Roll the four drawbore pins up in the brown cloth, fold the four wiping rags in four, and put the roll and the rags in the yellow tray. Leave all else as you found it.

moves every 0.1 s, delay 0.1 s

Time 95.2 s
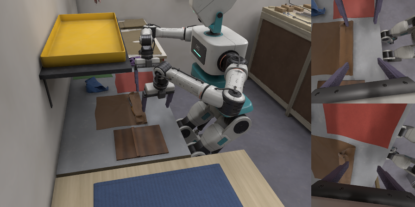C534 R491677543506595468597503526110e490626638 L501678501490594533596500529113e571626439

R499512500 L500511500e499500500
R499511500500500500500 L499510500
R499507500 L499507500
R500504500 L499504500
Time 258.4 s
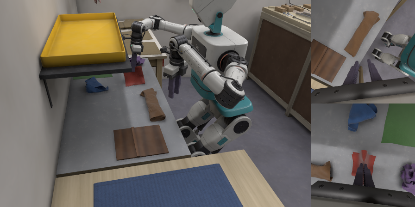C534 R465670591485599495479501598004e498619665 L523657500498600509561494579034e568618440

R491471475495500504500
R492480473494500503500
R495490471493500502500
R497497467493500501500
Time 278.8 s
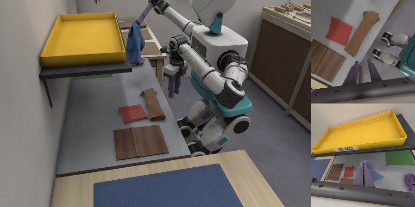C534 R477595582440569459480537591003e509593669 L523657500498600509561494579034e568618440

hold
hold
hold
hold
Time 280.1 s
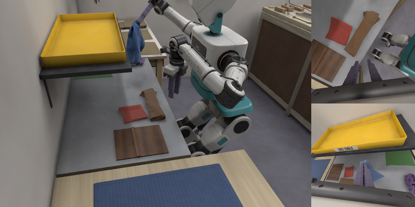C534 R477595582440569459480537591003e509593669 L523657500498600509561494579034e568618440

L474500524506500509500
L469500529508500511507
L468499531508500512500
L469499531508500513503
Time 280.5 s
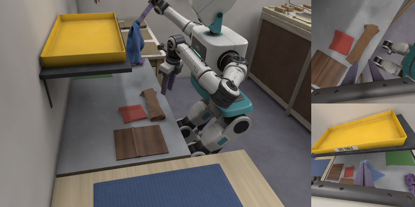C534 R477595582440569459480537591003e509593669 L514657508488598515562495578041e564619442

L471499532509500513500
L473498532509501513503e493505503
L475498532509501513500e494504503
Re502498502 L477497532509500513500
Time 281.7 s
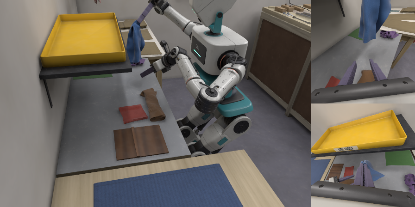C534 R477595582440569459480537591003e509593670 L486654552438561549562500578051e551631449

L493496531511498514500
L493496530510498514500
L493496530510498514500
L494496528510499514500
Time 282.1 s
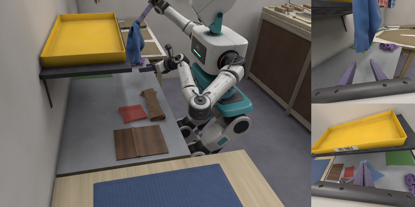C534 R477595582440569459480537591003e509593670 L483653566426538555560500580054e545645456

L496497522509499511500
L497497515506499508500
L499498507503499504500
hold
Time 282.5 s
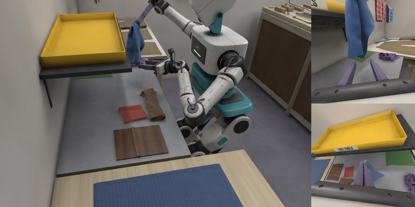C534 R477595582440569459480537591003e509593670 L481652576420519558559500581054e544659465

L500500500
hold
hold
hold
L485503509e491498508
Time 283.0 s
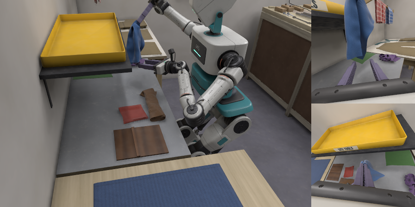C534 R477595582440569459480537591003e509593670 L481652576420518557558500581054e544661466

L471506518e484499517
L468507521e484500520
L471506518
L474505516
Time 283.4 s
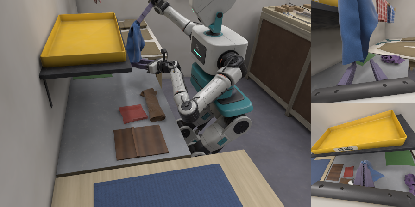C534 R477594582440569459480537591003e509593670 L470654583420518557558500581054e539660472

L478504514
L485503509
L491502505
L495501503
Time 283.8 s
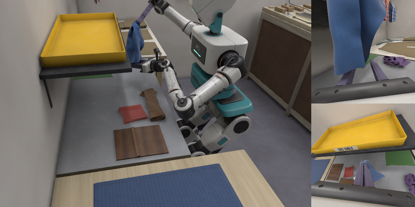C534 R477595582440569459480537591003e509593670 L461656588420518557558500581054e534660478

hold
hold
L500500499500500500487
hold
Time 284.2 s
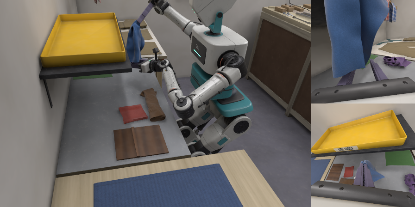C534 R477595582440569459480537591003e509593670 L461656589420518557558500581054e534661479

hold
hold
L500500500500500500490
L500500500500500500490
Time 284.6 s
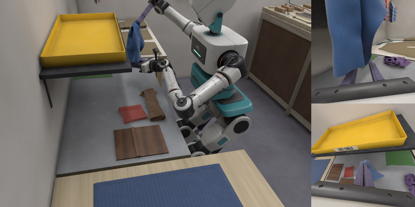C534 R477595582440569459480537591003e509593670 L461656589420518557558500581032e534660479

L500500500500500500495
hold
hold
hold
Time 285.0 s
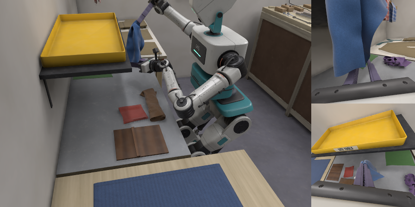C534 R477595582440569459480537591003e509593670 L461656589420518557558500581031e534660479

hold
hold
L500500500500500500490
L500500500500500500490
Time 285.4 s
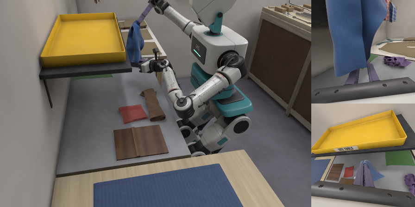C534 R477595582440569459480537591003e509593670 L461656589420518557558500581017e534660479

hold
L500500500500500500497
hold
hold
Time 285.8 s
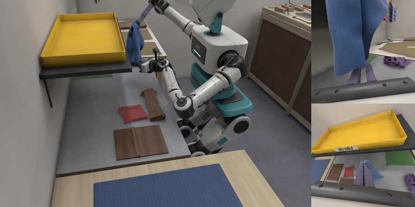C534 R477595582440569459480537591003e509593670 L461656589420518557558500581016e534660479

hold
hold
L500500500500500500494
L500500500500500500494
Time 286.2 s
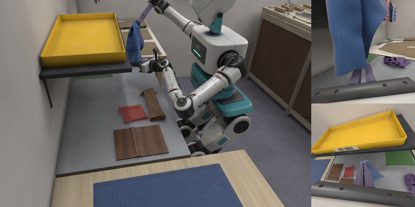C534 R477595582440569459480537591003e509593670 L461656589420518557558500581013e534660479

L500500500500500500495
hold
hold
hold
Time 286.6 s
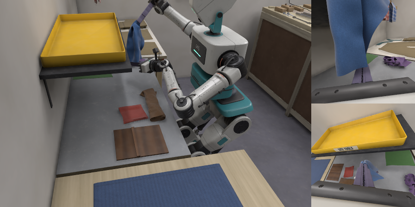C534 R477595582440569459480537591003e509593670 L461656589420518557558500581002e534660479

hold
hold
hold
hold
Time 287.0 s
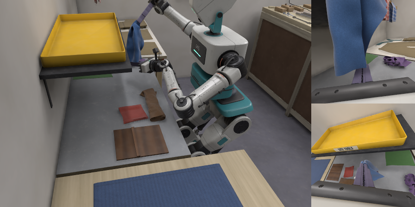C534 R477595582440569459480537591003e509593670 L461656589420518557558500581002e534660479

hold
hold
R499500508498501498500 L505498492497501500500
R497502517496502496500 L510495484494501500500
R495504525494503494500 L514491477490502501500e502473475
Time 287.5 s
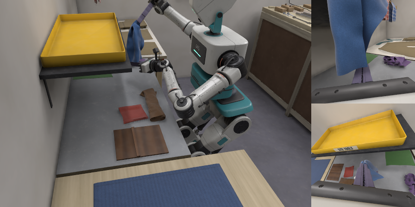C534 R477595583441569458481538590003e510593671 L461655587420519557559501581002e534659478

R494507529493504493500 L516488473488502500500e503464471
R494510529493505492500 L516486472487502500500e505461472
R494512527493505492500 L515484474487502500500
R494514524493505492500 L514481476486503500500
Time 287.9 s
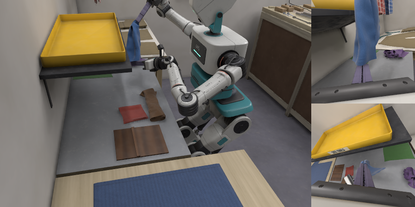C534 R474598595445570454490549587003e514601681 L468650576422527556561515578002e536646466

R495516521493505493500 L513479478486503500500
R495520520493505493500 L511476478485502500500
R494524519493505492500 L510474479484502500500
R495527517493504492500 L510471481484503500500
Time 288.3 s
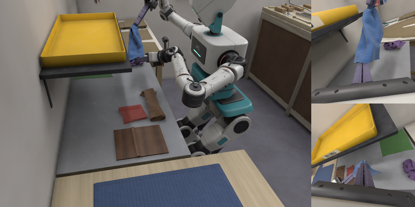C534 R472605604450571451503558581003e520610690 L474641566423538552563531571002e540628458

R495529514493504493500 L509469483484503500500
R496530509492505492500 L507468488484503500500
R497529504492505492500 L505469493485502500500e503461509
R498528499492505491500 L503468499485502500500
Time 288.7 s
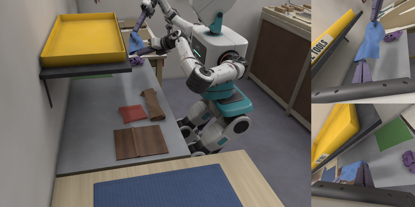C534 R470617610455571446515566573003e529618697 L478628559425550544566547559002e543611457

R499527495491506491500 L502466503484503500500
R499527492491506491500 L501465505484503500500
R500526490491506491500 L500466507484503501500
R502525488490506491500 L500467508484502501500
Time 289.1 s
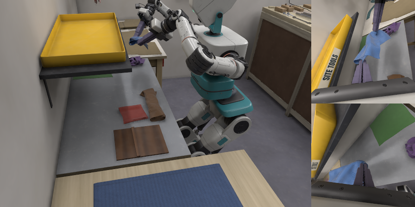C534 R469628609459569441529572564003e535622700 L479615559427558536568558545002e542595465

R503524486490506490500 L499468510485502501500
R504522480490506489500 L497470514485502501500
R505520474490506490500 L496473517486502501500
R505516477492505492500 L496479516489502501500
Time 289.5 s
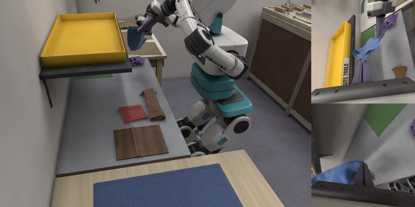C534 R470640601464565433547575547003e537624702 L478599564428566522569568525002e540581480

R504511483494504494500 L497485511493502502500e503486521
R502507490 L499492505
R501503497500500499500 L500496501500500501500
R500501500 L500499500
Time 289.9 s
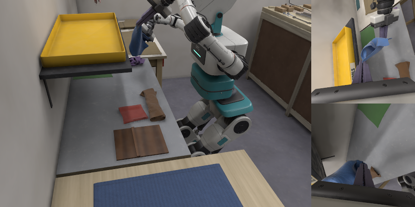C534 R472645594466561429556574537003e536625701 L477593569428567516569571515002e541575490

hold
hold
hold
R500501500501500500510
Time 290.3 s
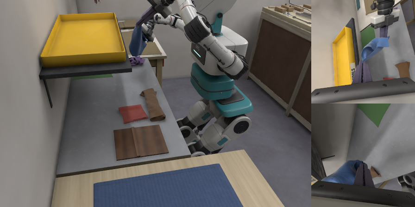C534 R472645593466561429556574537003e536625701 L477593569427567515569571515002e541575490

R500502499501500500522
R500502498
R500502498501500500533
R500502499499501498500
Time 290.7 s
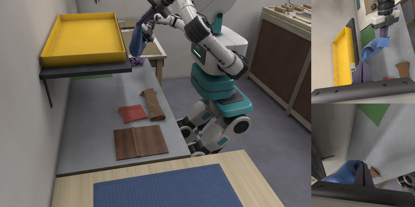C534 R472645593466561429556574537003e535625701 L477593569427567516569571515002e541575490

R500501499497503496518
R500500501495506492500
R501500501492508489500
R501500502490509487500
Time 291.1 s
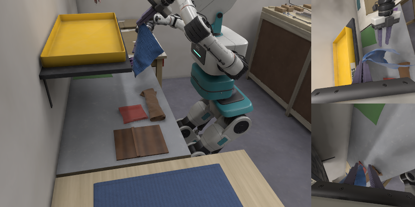C534 R472646592467561428561572533037e535625701 L477593569427567516569571516002e541575490

R502500503490509486504
R501500505490509487500
R501501506490509487500
R502501508491509487500
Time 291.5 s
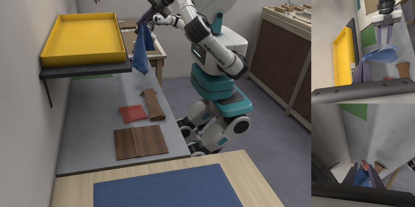C534 R473646594468556423579560511041e540625703 L477593569427567516569571516002e541575490

R502500508491509487504
R503500509490509487500
R502500511490509487500
R502500512490509487500
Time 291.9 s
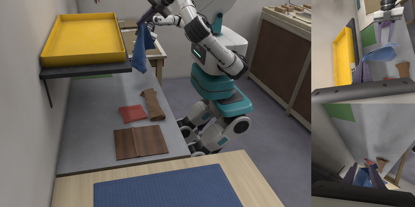C534 R474646597468551420590543491045e546625705 L477593569427567516569571516002e541575490

R502501513490509486504
R502501514490509486500
R502500515491509487500e518500503
R502500513493507490500e515502503
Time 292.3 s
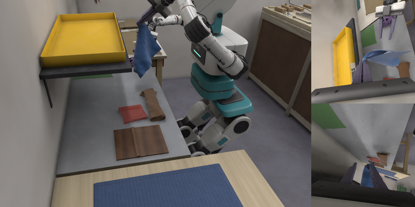C534 R475646603467545417594521473049e555623707 L477593569427567516569571515002e541575490

R502500509495504494500
R500500504497502497500
R500501501
hold
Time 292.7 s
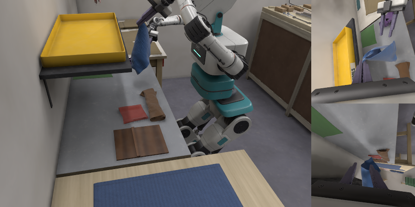C534 R475646607465542416593509465049e560624707 L477593569427567516569571515002e541575490

hold
hold
hold
hold
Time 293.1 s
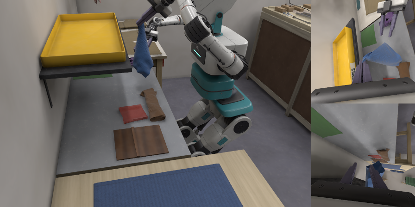C534 R475646607465542416593508465049e560624707 L477593569427567516569571515002e541575490

hold
hold
hold
hold
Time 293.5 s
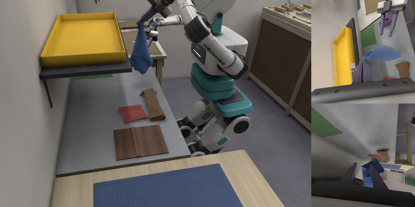C534 R475646607465542416593508465049e560624707 L477593569427567516569571516002e541575490

hold
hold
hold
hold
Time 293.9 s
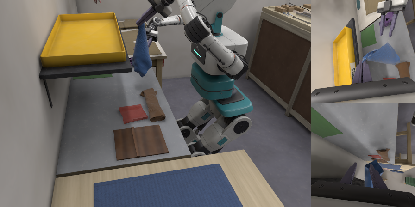C534 R475646607465542416593508465049e560624707 L477593569427567516569571516002e541575490

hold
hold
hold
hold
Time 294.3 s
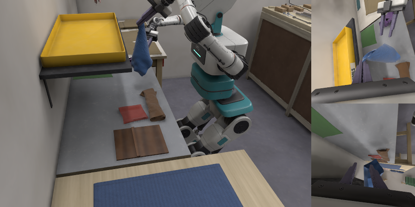C534 R475646607465542416593508465049e560624707 L477593569427567516569571515002e541575490

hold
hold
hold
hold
